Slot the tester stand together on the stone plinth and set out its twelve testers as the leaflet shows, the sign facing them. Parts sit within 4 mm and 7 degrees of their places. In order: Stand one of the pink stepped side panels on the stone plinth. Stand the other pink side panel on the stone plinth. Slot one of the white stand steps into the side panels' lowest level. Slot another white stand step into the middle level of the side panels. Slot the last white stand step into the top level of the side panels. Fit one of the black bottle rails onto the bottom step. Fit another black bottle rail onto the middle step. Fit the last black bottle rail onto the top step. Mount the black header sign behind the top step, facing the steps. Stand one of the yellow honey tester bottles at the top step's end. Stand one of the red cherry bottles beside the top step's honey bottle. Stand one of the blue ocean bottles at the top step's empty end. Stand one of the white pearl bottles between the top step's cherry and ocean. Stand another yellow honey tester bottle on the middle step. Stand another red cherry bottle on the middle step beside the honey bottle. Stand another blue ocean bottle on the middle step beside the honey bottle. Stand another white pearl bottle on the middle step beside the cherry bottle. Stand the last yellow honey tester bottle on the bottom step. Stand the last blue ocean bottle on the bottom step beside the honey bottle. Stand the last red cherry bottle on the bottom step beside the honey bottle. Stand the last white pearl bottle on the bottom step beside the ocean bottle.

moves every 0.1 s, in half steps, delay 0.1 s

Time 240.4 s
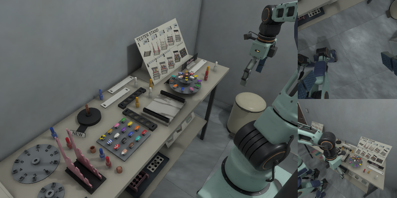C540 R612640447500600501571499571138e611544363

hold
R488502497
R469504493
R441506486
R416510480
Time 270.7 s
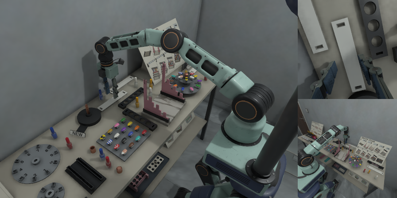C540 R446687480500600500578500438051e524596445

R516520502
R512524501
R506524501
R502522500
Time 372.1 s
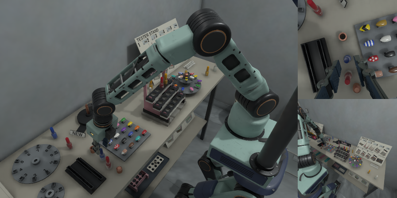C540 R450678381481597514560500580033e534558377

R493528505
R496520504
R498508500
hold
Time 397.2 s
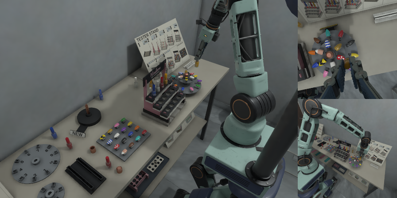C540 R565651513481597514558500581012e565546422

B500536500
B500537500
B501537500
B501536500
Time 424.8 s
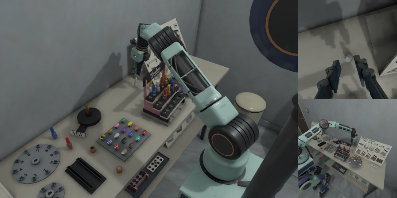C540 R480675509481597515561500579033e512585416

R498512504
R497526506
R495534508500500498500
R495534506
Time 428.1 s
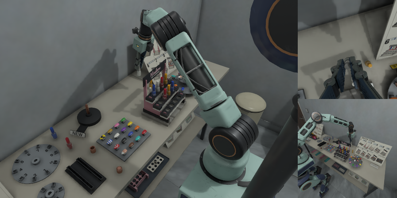C540 R486652497481597516561499580012e515563400

R529416447e525444446
R527416446
R529420445
R534426443
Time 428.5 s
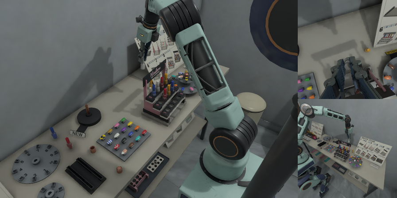C540 R492634486481597515561499580012e522551388

R541436434498498500500
R547450428
R554464423498496500500
R558480419498496498500
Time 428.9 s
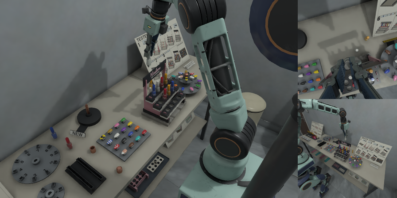C540 R501621471480597515560499580012e535540373

R554510423498496498500
R547540428500494498500
R531568449
R515588465
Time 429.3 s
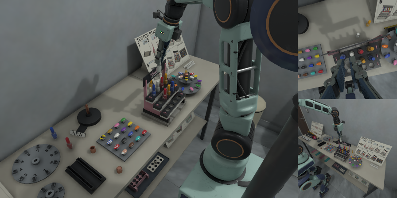C540 R512626455480597515557499582012e550536363

R502598478498498498500
R500596484500496500500
R501588486
R503574490500498500500
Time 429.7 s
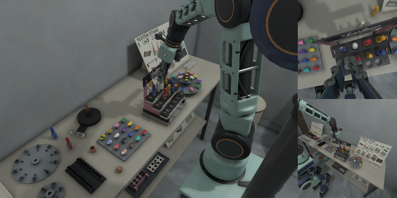C540 R513647450480597514555499584012e544537366

R501552492e471510513
R501532494e479506508
R500514496
R500504500
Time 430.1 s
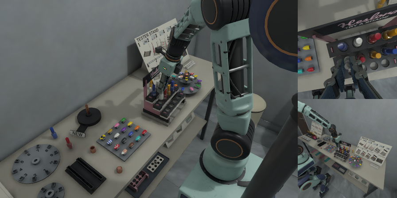C540 R513657449481597514554499584012e540538369

hold
hold
R498506500502500498500
R496514498
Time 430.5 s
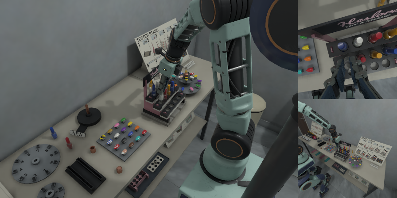C540 R513657449481597514554499584012e540538369

R496518498
R498516500
R500516500
R500518500
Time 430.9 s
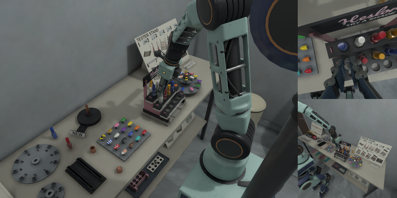C540 R513661449481597515554498584012e538539370

R500516500
R500512500
R500506500
hold
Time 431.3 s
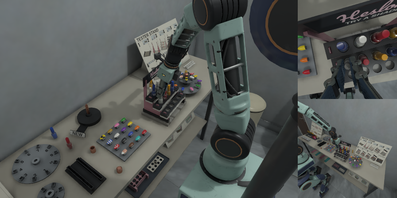C540 R513664449481597515554498584012e536540372

hold
R500502500500500500510
hold
hold
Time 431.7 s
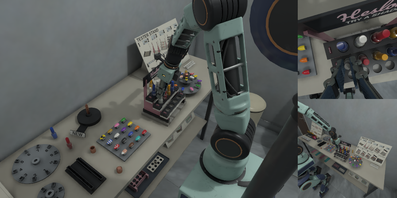C540 R513664449481597515554498584022e536540372

hold
R502490498
R505470494
R506446499500502500500
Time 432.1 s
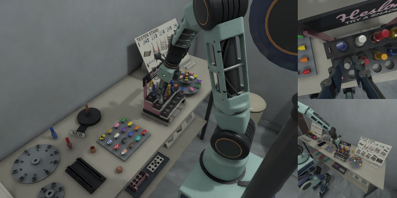C540 R513663449481597515554498584023e537540371

R503426508500508500500
R496414524500516500500
R488408539500524500500
R477414554498528500510
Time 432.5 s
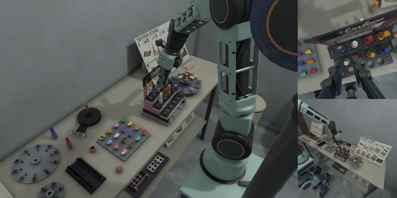C540 R513643453483597517563498577023e545536365

R463428567498532500500
R454452578500532500500
R447472587500532500500e411538550
R451500588500534502500e410548556
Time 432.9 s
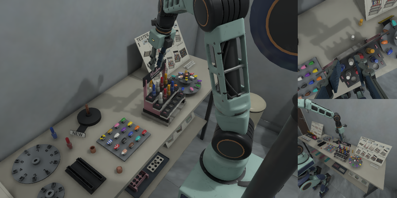C540 R503631469487597520580498560033e531542372

R460526581502536502500
R479550572502538500500
R492572562502536500500
R501588556502538502500
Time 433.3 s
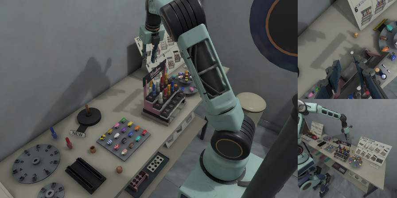C540 R498641484493597522593498536033e516553384

R507592553502538502500
R509592551502536502500
R507596551502538502500
R507590549502536500500
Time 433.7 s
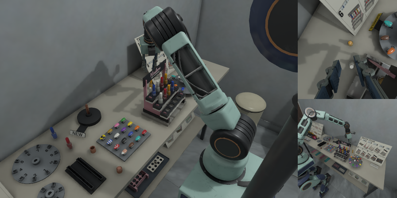C540 R499661496498597523600500508033e508566396

R508580543502532500500e468566541
R507564533502526500500
R504544522502518500500
R503524512502510502500
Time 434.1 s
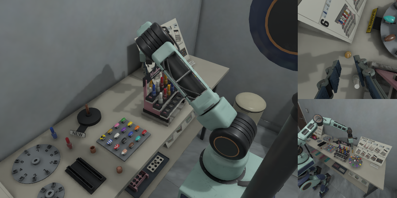C540 R500675503503597524599499489033e503578403

hold
hold
R500500500
hold
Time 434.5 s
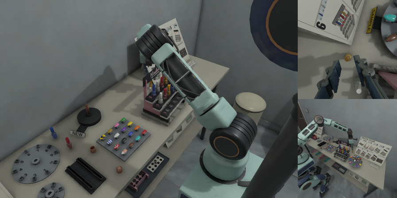C540 R500676504503597524599500487033e503579404

R500506504
R501518506
R503530508
R503534508
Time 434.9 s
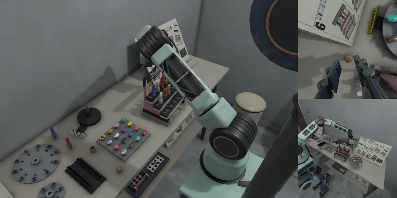C540 R501678505503597524599500487033e503580405

R501530508
R499524506
R500514504
hold
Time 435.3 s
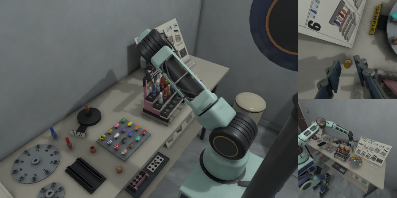C540 R501685506503597524599500487033e502584408

R500500500
R500500500500500500475
hold
hold
hold
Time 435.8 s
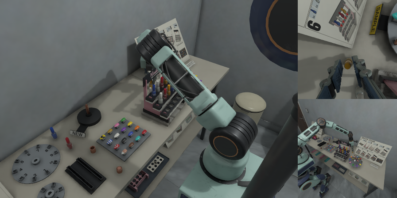C540 R501685506503597524599500487014e502584408

hold
hold
R500498500
R500488500
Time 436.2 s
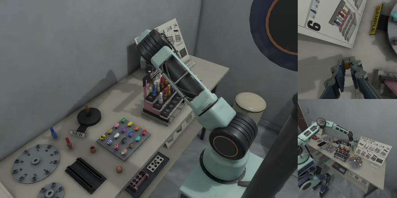C540 R501685506503597524599500487012e502584408

R500476500
R500464500
R500460500
R500468500
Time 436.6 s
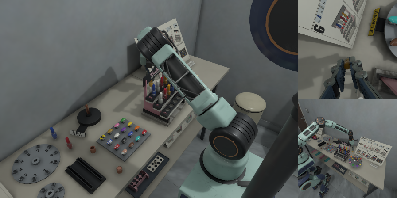C540 R501678506503597524599500487012e503581407

R500476500
hold
hold
hold
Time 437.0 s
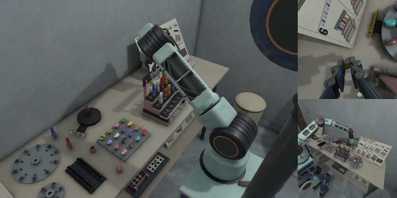C540 R501675506503597524599500487012e504579406

R500500500
R500496500
R498480496500494500500
R499458490500488500500
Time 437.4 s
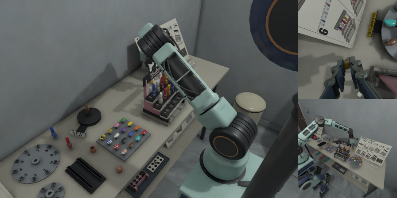C540 R501673506503597524599500489012e504578405

R498430480500482500500e511458473
R496410476500476500500e515450465
R497398474500474500500
R498398474498474500500
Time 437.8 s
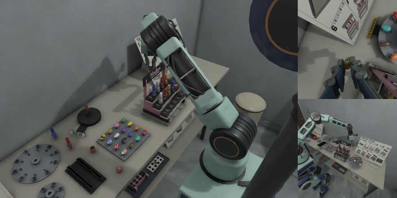C540 R500655501498597525600500506012e508567398

R497398474498472500500
R499398472500472500500
R505404464500470500500
R515410453498468500500
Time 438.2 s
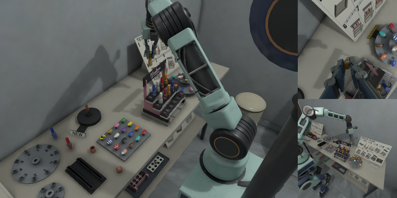C540 R500633494493597524596500527012e516556391

R528426438498468500500
R541444428498468500500e556444437
R554470419498470502500e563446432
R560490415498472500500
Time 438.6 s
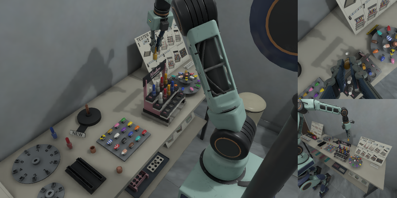C540 R507621482488597522588500547012e525547382

R562508416498474500500
R562522418498474500500
R558540423498472500500
R549558432498472500500
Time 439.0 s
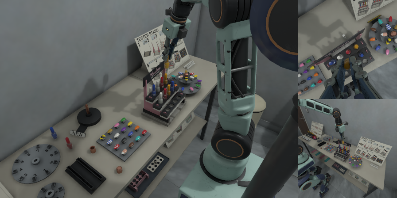C540 R522625462482597519575501566012e548536365

R533578447498476500500
R522592462498480498500
R510602479498482498500
R501602488500484500500
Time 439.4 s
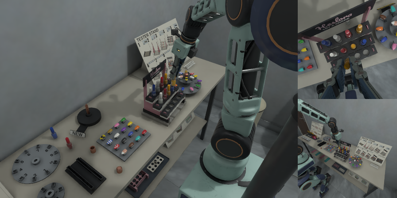C540 R528644453480597514563502578012e549536365

R499594494500486500500
R499580494500488500500
R498558496500490500500
R498536498502494500500
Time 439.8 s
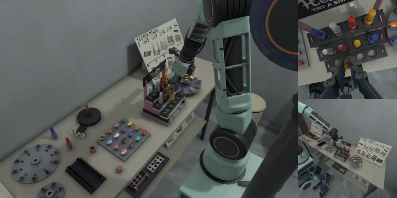C540 R527662452479597512555502583012e540539375

R498516498
hold
hold
hold
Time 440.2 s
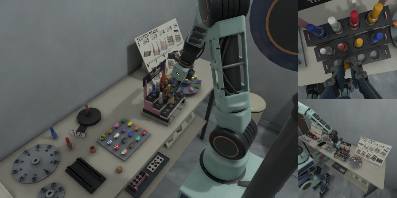C540 R527664451479597513555501584012e540540375

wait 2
R502508500
R502516500e485508511
R502518500498500498500e483508510
R500516498e489508511
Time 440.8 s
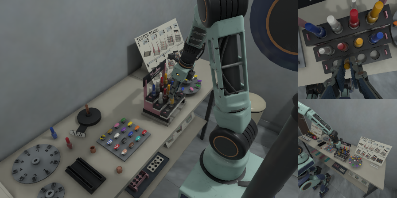C540 R527666451479597513555501584012e538540376

R500518500500500500500e493506511
R500520500
R500518500
R500512500
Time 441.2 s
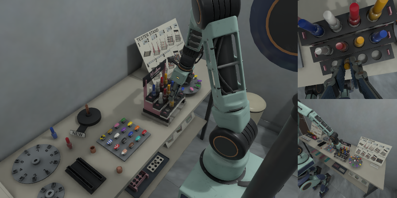C540 R527671451479597512555501584012e536542380

R500506500
hold
hold
hold
R500502500500500500510
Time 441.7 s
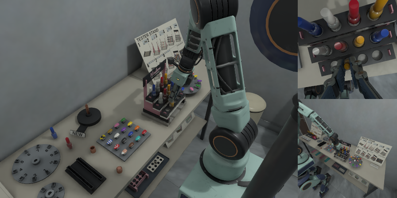C540 R527671451479597512554501584012e536542380

hold
hold
hold
R502490498
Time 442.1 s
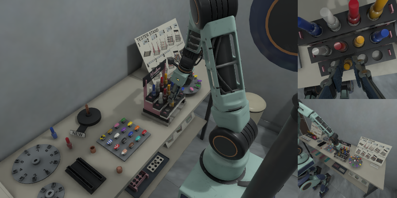C540 R527672451479597512554501584022e536543380

R506472497
R505450490
R499430486
R482426478
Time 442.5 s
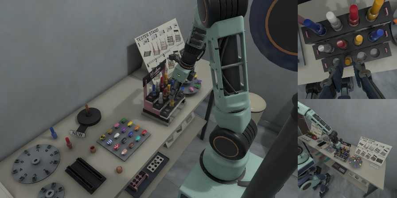C540 R528662449479597512555501584023e542539372

R460438474
R434460472500500500510
R414488472502500502500
R402504471
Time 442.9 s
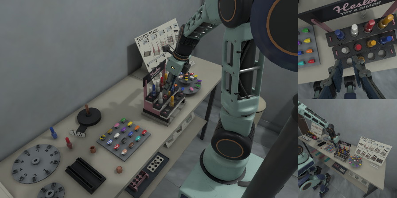C540 R515653443478597513555501584030e548536364

R400510470502502504500
R400508470
R401508468502502504500
R402508471
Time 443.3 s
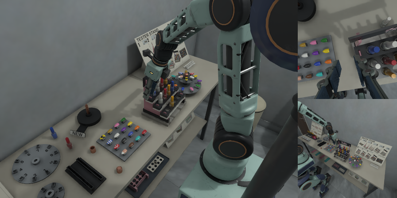C540 R496654438477596514556501583033e544536363

R402508471504500504500
R400510470504500504500e451512489
R402510471502502504500
R400512470502502504500
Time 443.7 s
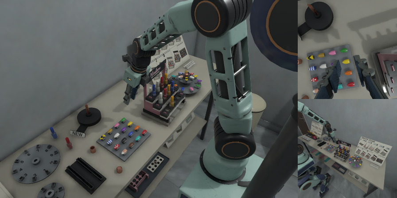C540 R474656431475595516556500583033e535538361

R402514473504502504500
R402518473503500506500
R402520473503500506500
R404522475504502504500
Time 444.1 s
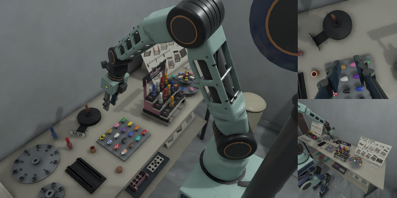C540 R450660424472594519557500582033e519544358

R400522474504502504500
R402524475503502506500
R404524475503502506500e440542478
R406524477504502504500
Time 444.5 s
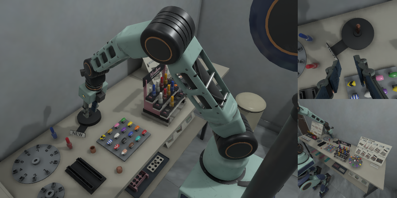C540 R429666418470593522559500581033e505553354

R402526475503500506500
R402526477505500507500
R404524477505502507500
R408524475
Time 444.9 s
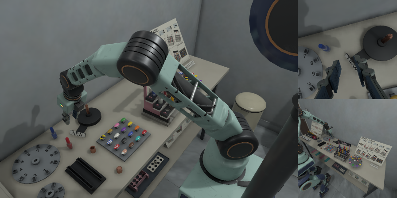C540 R407671412467591525560500580033e492565350

R420522478502502504500
R437516484504502504500
R457510490
R474504496
